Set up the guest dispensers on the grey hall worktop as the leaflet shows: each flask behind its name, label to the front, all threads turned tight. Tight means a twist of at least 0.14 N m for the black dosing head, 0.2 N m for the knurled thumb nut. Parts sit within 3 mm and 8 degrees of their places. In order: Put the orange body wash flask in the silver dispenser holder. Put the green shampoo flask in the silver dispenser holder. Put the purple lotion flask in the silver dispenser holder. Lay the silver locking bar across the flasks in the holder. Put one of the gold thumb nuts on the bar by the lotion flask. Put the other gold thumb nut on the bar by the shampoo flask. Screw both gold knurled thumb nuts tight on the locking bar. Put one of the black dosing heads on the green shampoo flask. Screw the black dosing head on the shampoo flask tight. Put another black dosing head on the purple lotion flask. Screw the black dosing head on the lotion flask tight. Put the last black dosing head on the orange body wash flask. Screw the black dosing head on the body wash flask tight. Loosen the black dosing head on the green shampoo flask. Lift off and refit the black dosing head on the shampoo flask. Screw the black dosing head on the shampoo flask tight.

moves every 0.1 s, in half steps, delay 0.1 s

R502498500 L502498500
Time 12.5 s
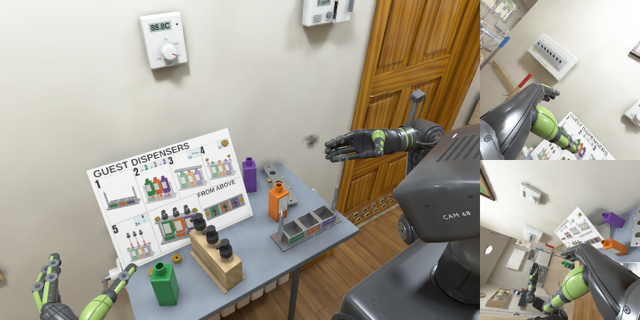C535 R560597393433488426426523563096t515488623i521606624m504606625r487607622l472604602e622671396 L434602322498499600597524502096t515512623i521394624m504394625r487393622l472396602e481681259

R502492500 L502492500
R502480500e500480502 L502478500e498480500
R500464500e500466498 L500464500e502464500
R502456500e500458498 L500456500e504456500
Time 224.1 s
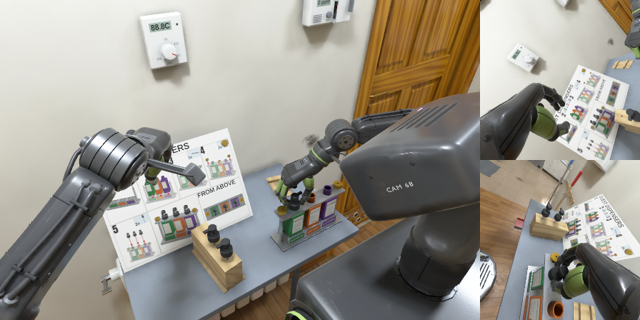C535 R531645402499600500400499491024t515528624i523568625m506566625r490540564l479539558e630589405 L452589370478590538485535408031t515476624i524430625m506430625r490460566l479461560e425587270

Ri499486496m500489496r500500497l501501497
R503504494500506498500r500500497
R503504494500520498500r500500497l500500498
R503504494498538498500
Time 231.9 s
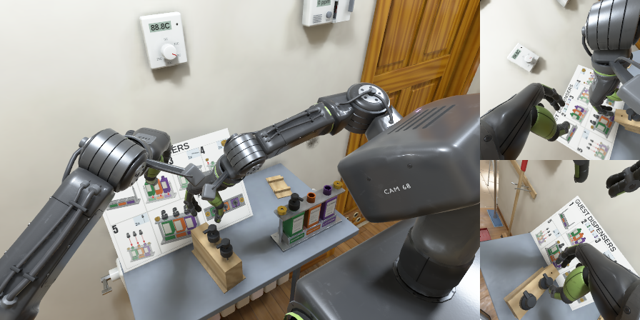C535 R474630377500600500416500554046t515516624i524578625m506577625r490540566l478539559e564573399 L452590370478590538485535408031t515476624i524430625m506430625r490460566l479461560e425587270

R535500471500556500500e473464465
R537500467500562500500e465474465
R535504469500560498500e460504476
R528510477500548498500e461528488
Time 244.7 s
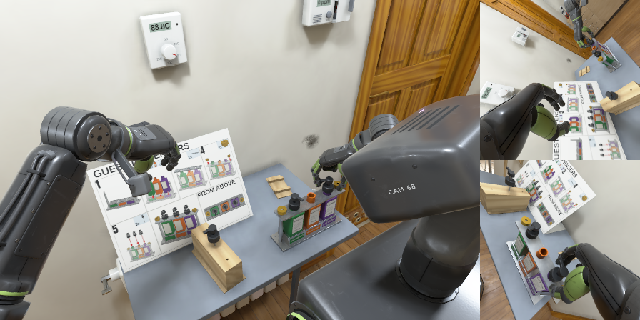C535 R559643416501600500406501534043t515518624i524576625m506576625r490541564l478539559e654606391 L452589370479590538432515428031t515476624i524430625m506430625r490460566l479461560e425587275

R502498500500408502500
R502498500502402502500r500499501e463506533
R502498500502398502500
R500498498502396500500r500499501
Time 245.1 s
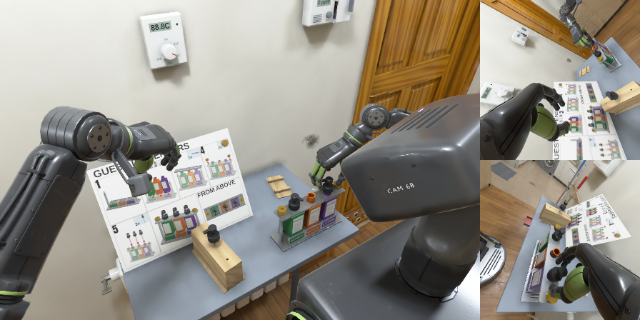C535 R559642417500600500407500462043t515518624i524576625m506576625r490540566l479539560e646607398 L452589370479590538432515428031t515476624i524430625m506430625r490460566l479461560e425587275

R500500498500396500500t500509500i500491500m500490500e421508551
R500504500500396500500t500512500i500488500m500488500
R500508500502404500500t500507500i500493500m500496500
R500510498502430498500i499500500m500500499r500500499l500500499
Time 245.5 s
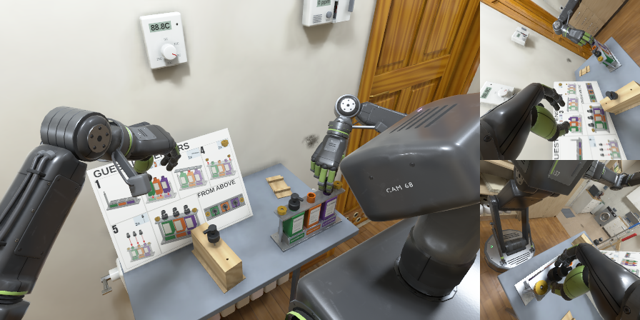C535 R558643417499600499460499409027t515526624i524568626m506567626r490540566l479539560e629609407 L452589370479590538432515428031t515476624i524430625m506430625r490460566l479461560e425587275

R504512498502464498500t501510497i499496498m500497498r500500497l500501498e469496513
R504508498500502498500t501518494i498492497m500492496l501500497
R504502498500540498500t501514496i499494498m500494498r500500497l501501497
R504500498500576500500t501515495i499493498m500493497r500500497
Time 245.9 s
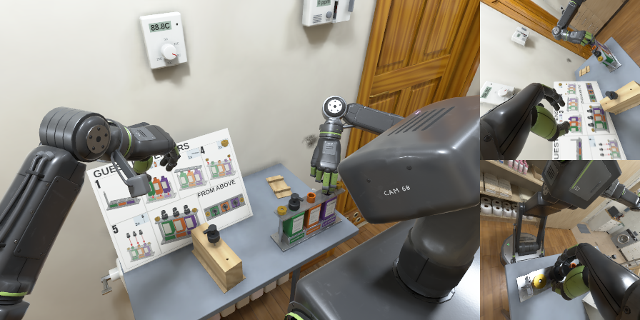C535 R558645417500600500462500408025t515528623i523568624m506567624r490540563l479539557e629609408 L452589370479590538432515428031t515476624i524430625m506430625r490460566l479461560e425587275

R504500496500596500500t502517494i499492498m500492497r500500497l501501498
R504500496500604500500t503519494i499491498m500491497r500500497l500500498
R502500496500606500500t504521494i499489498m500488497l500500498e577488449
R500500496500604500500r500501497l500500498
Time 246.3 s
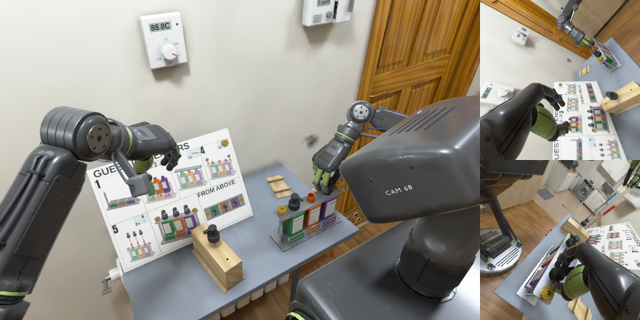C535 R559645417500600500409500459024t514528623i524567625m506567624r490540560l479540554e646608398 L452589370479590538432515428031t515476624i524430625m506430625r490460566l479461560e425587275

R500500496500602500500
R500500496500596500500m499489496r500501498l500501498
R500502496500588500500
R500502496498586500500
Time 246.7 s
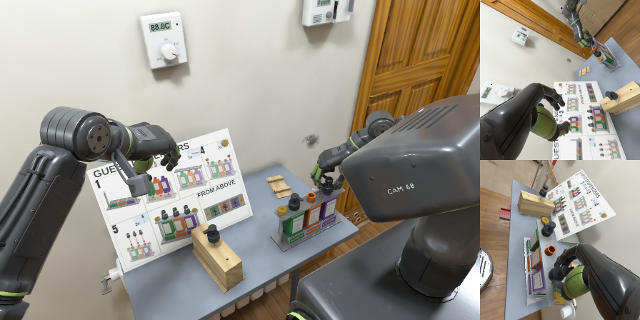C535 R559645416500600500404500529024t514528623i524566625m506567624r490541557l478541552e654606391 L452589370479590538432515428031t515476624i524430625m506430625r490460566l479461560e425587275

R500502496498588500500r500501499l500501499
R498502496500590498500
R498502496500594498500e452496544
R498504496500600498500t505521493i498490497r499502499
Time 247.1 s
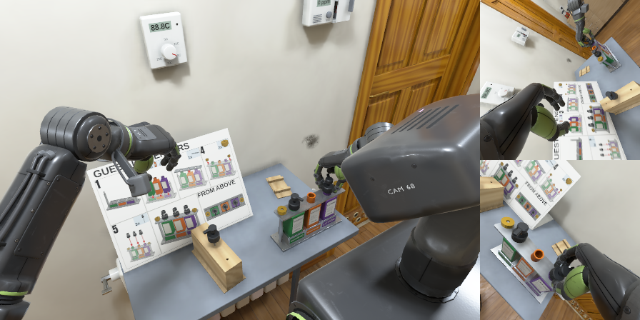C535 R558645416500600499444501583023t514528623i524566625m506567624r490542556l478542551e649606396 L452589370479590538432514428031t515476624i524430625m506430625r490460566l479461560e425587275

R498504498500604498500
R498502498500592498500t503512497i499495499m500494499r500501500e406496558
R500502498500568498500t500501500i500499500m500499500r501499500e428486539
R500500498500534498500t500498500i500502500m500502500e462482517
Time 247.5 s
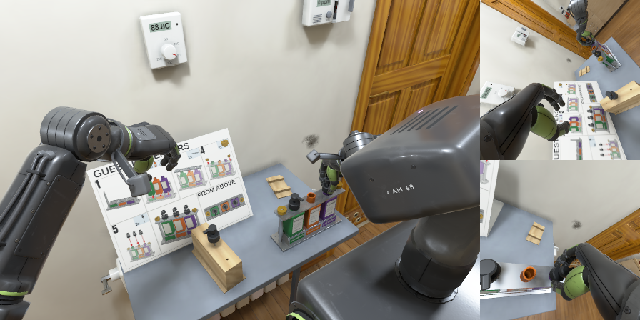C535 R558645416499600500507500600025t514527624i524567625m506567625r490543556l478542551e632604406 L452589370479590538432515428031t515476624i524430625m506430625r490460566l479461560e425587275

R500494498500494498500t500497500i500504500m500504500r500499500
R502490496500456500500t501493500i500508500m500508500r500499502l500499501
R504486496500424502500t501492500i500507500m500509500r500498506l500499503
R504488498500404502500t501495500m500504500r500499505l501498506
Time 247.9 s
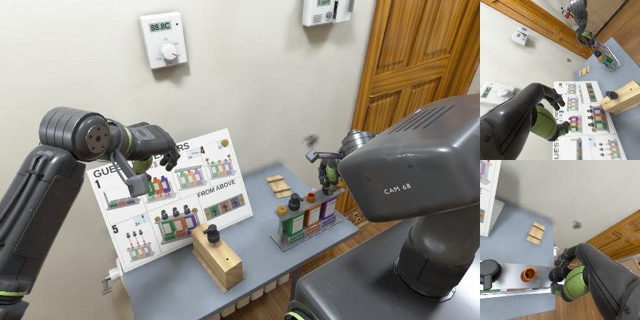C535 R558643416500600499479501598039t514520624i524574625m506575625r491541558l478541552e639603402 L452589370479590538432515428031t515476624i524430625m506430625r490460566l479461560e425587275

R504492498502398502500l500499504
R502494500502402504500m501499501r500500502l500500502
R502496502502408504500l500500502
R502496502502412504500r500500502
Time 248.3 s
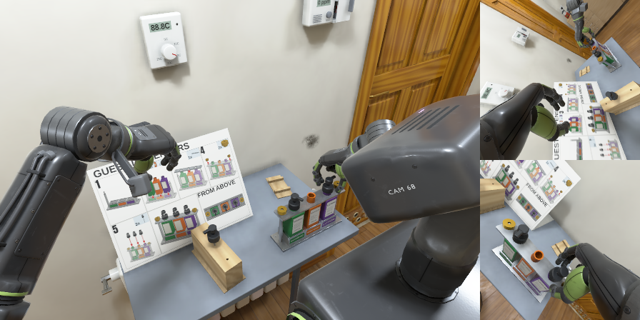C535 R559643416501600499419501558042t515518624i524575625m507576625r491540562l478540556e653605392 L452589370479590538432515428031t515476624i524430625m506430625r490460566l479461560e425587275

R502496500502412502500t500500501r499500502
R502496500502412502500l500500502
R502498500500406502500r500500502
R502498500500400502500r500500502l501500501e458502538
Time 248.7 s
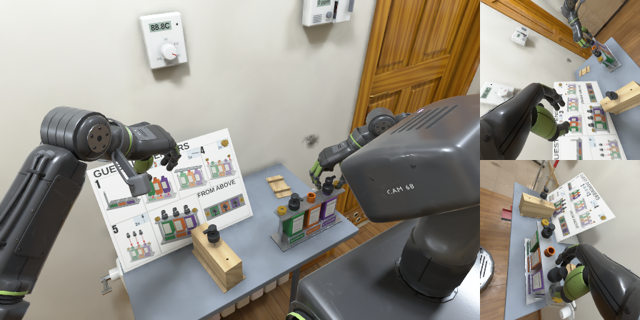C535 R559643416501600500400501494043t515518625i524575625m507576626r490540564l478540559e651606394 L452589370479590538432515428031t515476624i524430625m506430625r490460566l479461560e425587275

R500498500502398502500l501499501
R498496500502396502500t500502500m500498500
R500500498502396500500t500512500i500489501m500488500
R500506498502396500500
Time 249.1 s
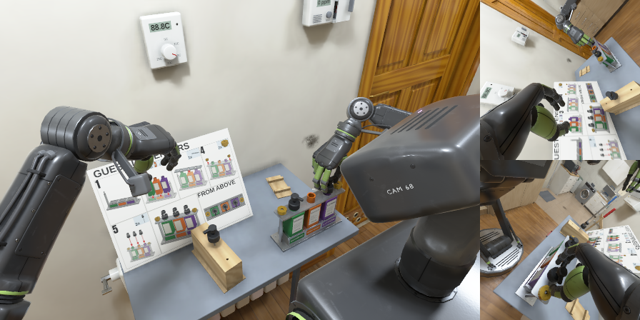C535 R559643417499600500433500425036t515522625i524573626m507572626r490540566l479539560e637608404 L452589370479590538432514428031t515476624i524430625m506430625r490460566l479461560e425587275

R500510498502412500500t500506500i499494500m500494500e422502537
R502512500502438498500t501504498i499496498m500496498
R504512500502464498500t501515495i499492497m499493497r500500498l500500498
Rt501523492i499488497m499490496r500500497l501500497
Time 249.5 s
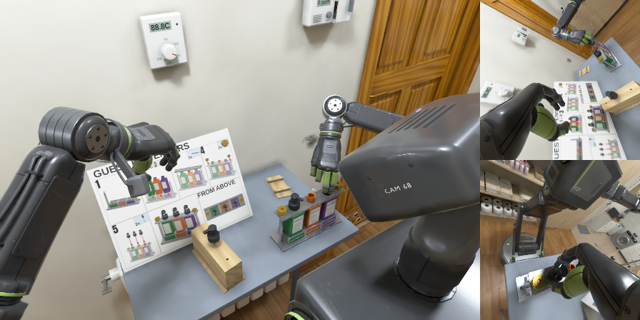C535 R558644417499600500477499403025t516526624i524567625m506566625r490540565l479539559e625608409 L452589369479590538432515428031t515476624i524430625m506430625r490460566l479461560e425587275

Rt501526492i498487497m499489496r500500497
Rm500489496r500500497l501501497
Rt502524492r500500497
R504506498500512498500i498487496r500500497l500500498
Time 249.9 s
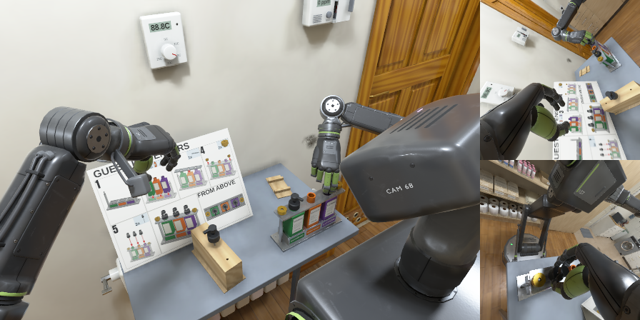C535 R558644417499600500479499402024t515528624i524567625m506566625r490540561l479540556e625608409 L452589369479590538432515428031t515476624i524430625m506430625r490460566l479461560e425587275

R504504498500528498500r500500497l500500498
R504504498500556498500
R504504498500584498500r500501497l500501498
R504506498500600498500e580492459
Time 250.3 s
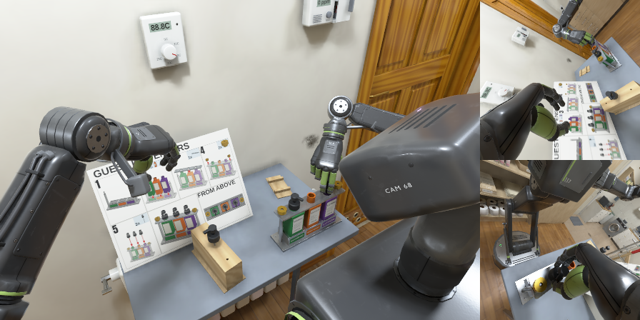C535 R558644417500600499443499418024t514528624i524566625m506566625r490540558l479540553e634609405 L452589370479590538432515428031t515476624i524430625m506430625r490460566l479461560e425587275

R504506496500606498500
R502506496500608500500r500501499l500501499
R502506496500606500500
R502506496500602500500
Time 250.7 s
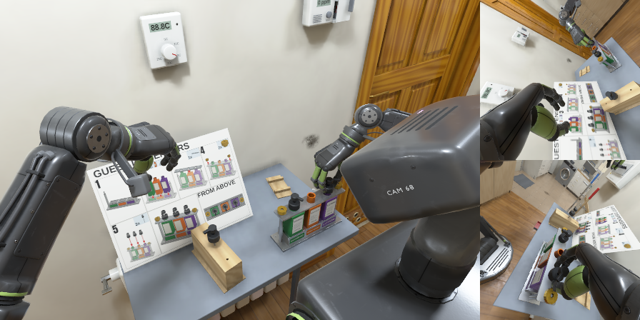C535 R559645416500600500402500483023t513528624i524566625m506566625r490541557l478541552e650606395 L452589369479590538432515428031t515476624i524430625m506430625r490460566l479461560e425587275

R502506496500594500500r499501499l500501499
R500506496500588500500
R500508496498588500500
R500508496498588500500
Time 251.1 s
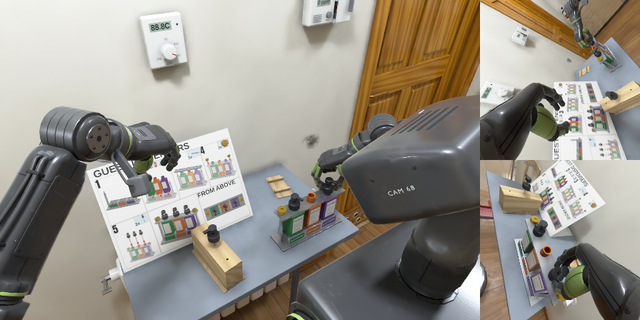C535 R558645416500600500413500549023t513528624i524566625m506566624r490542556l478542551e654605391 L452589369479590538432515428031t515476624i524430625m506430625r490460566l479461560e425587275

R500508496500592498500e469496531
R500508496500598498500e445492547
R500508496498602498500
R500508498498604498500t504522493i498489497m500490497r500501500
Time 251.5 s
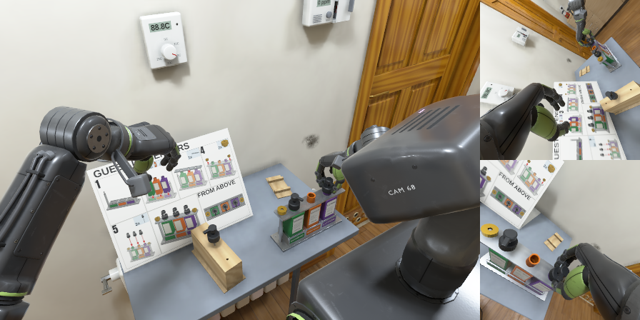C535 R558644416500600499467500594023t513528624i524566625m506566624r490542556l478542551e643604400 L452589369479590538432515428031t515476624i524430625m506430625r490460566l479461560e425587275

R500508498500586498500t502510498i499495499m500496499
R500508498502560498500t500499500i500501500m500501500r500499500e435494532 Le500500498
R500504496500522500500t500498500i500503500m500503500r500499500e479478510
R502498496500484500500t500496500i500505500m500505500
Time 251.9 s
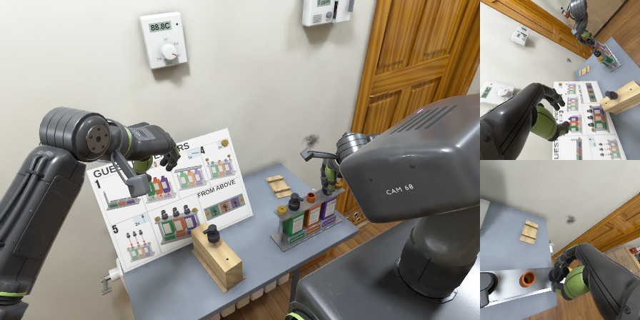C535 R558645416500600500510500600028t513525624i524568625m506568624r490542556l478542551e630602407 L452590370479590538432515428031t515476624i524430625m506430625r490460566l479461560e425587275

R502490496500446502500t501492500i500509500m500509500r500500503l500499501
R502486498500414502500t501493500i500507500m500508500r500499504l501498505
R504488498500402502500i500504500m500504501r500499507l501497504
R504492498502400504500t501499500l500499504
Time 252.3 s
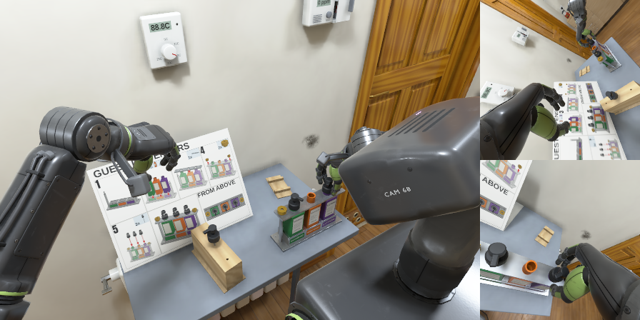C535 R558643416501600499455502590043t514518624i524576625m506577625r490541560l478540555e645603398 L452589369479590538432515428031t515476624i524430625m506430625r490460566l479461560e425587275

R502496500502404504500r500500504l500500503
R500496500502410504500
R500496500502412504500r500500502l501500502
R502496500502414504500e504500496
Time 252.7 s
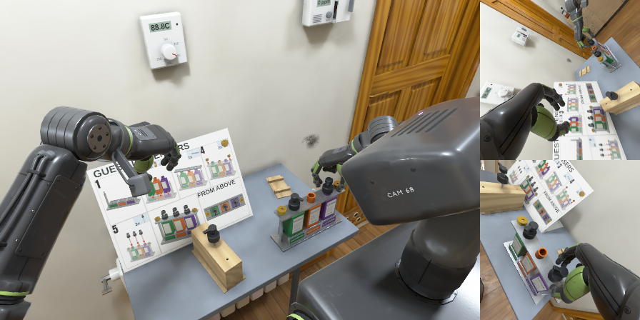C535 R558643416501600500408501539043t514518624i524576625m506576625r490541565l478540558e654605391 L452589370479590538432515428031t515476624i524430625m506430625r490460566l479461560e425587275

R502496500502414502500r500500501
R500496500502408502500l500499501
R500498500500400502500
R500498500500396500500e439504549
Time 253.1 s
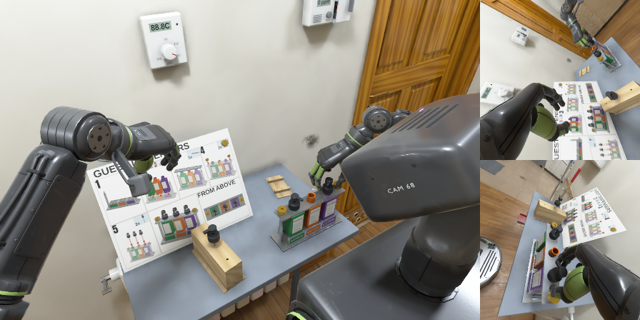C535 R559643417500600500404500471043t514518624i524576625m506576625r490541566l478539559e648606396 L452589370479590538432514428031t515476624i524430625m506430625r490460566l479461560e425587275

R500498500502396500500t501503500i500497500m500496500
R500500498502396500500t501511500i500488500m500488500
R500504498502398500500t500511500
R500508498502416500500t500504500i499499500m500499499e429498533
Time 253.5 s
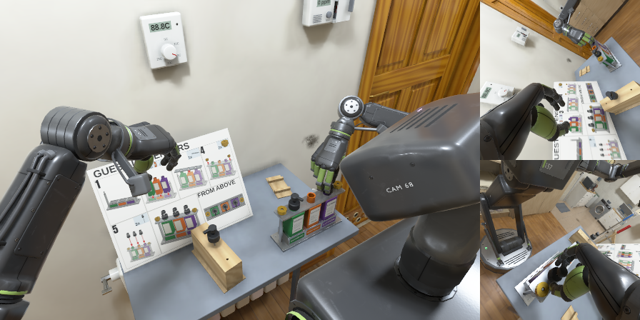C535 R558643417499600500453500412028t515526624i524569626m506568626r490541566l478539559e631607407 L452589370479590538432514428031t515476624i524430625m506430625r490460566l479461560e425587275

R502510500500444498500t501508498i499498499m500499498r500500498l501501498e452496520
R504508500500484498500t502519494i499493498m500495497r500500497
R504504498500522500500t501520493i499491497m500492496l501501497
R504504496500558500500t501522493i499487497m500488497r500500497
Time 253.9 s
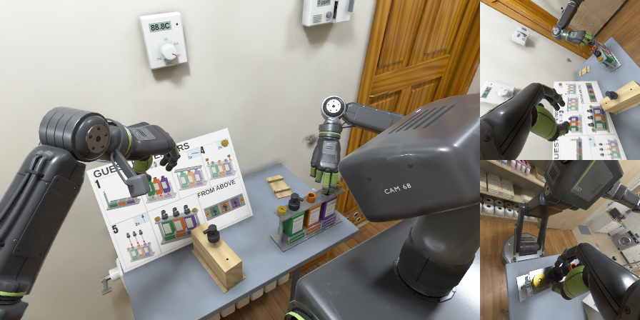C535 R558645417499600500467499405025t515528623i524568625m506568624r490541563l479540557e628607408 L452589370479590538432515428031t515476624i524430625m506430625r490460566l479461560e425587275

R504504496500588498500r500500497l500500498
R502502496500602498500i498489498l500500498
R502504498500606500500r500500497l500500498
R502504498498606500500l500501498
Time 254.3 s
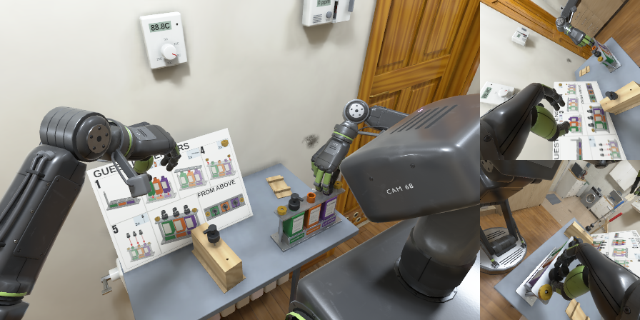C535 R558645417500600501414501450024t514528624i524567625m506566625r490541560l479540554e644607399 L452589369479590538432515428031t515476624i524430625m506430625r490460566l479461560e425587275

R502504496498606500500e565486452
R502506496500600500500t504523493r500501498l500501498
R502506496500592500500
R500506496498588500500
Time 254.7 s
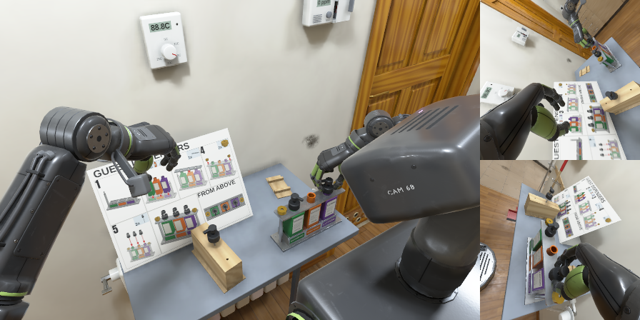C535 R559645416501600500402501521024t514528624i524567625m506566625r490541557l478541552e654605391 L452589369479590538432515428031t515476624i524430625m506430625r490460566l479461560e425587275

R500506496498588500500r500501499l500501499
R500506496500588500500
R500506496500592500500
R500508496498598500500r499501499e444494545
